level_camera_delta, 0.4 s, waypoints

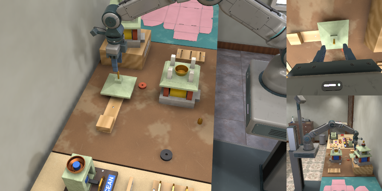R -111 709 868, 0 100 0, 21 0 98, 52. Base. Camera 873, 0 72 69, 100 0 0

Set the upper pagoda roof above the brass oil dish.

R500582500500500500500 B500500500
